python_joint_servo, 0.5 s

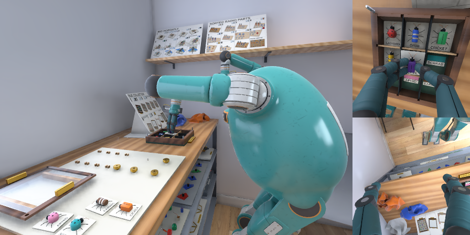R joints 138 116 -80 129 124 -109 -43, 291 -358 245, 0 0 -100, 0 100 0, 126, tips 0 -75 146, 12 74 147, -12 74 147. L joints 114 32 -79 90 -92 97 6, 488 5 54, 10 21 -97, 24 -95 -18, 12, tips 0 15 146, 12 -13 147, -12 -14 147. Torso joints 417. Base. Camera -43 822 299, 51 -84 -17, -86 -52 -3
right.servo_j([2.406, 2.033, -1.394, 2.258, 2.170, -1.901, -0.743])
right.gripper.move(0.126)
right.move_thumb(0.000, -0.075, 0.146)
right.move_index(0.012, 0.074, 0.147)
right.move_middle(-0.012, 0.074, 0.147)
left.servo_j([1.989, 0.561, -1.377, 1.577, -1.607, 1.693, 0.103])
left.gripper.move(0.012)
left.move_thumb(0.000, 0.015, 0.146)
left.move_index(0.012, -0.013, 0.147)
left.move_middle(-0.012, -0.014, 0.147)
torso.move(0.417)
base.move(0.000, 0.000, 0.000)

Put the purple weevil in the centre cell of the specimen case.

right.servo_j([2.406, 2.034, -1.395, 2.258, 2.169, -1.901, -0.744])
left.servo_j([1.910, 0.641, -1.312, 1.586, -1.559, 1.602, 0.020])
left.gripper.move(0.000)
left.move_thumb(0.000, 0.006, 0.142)
left.move_index(0.012, -0.005, 0.144)
left.move_middle(-0.012, -0.008, 0.145)
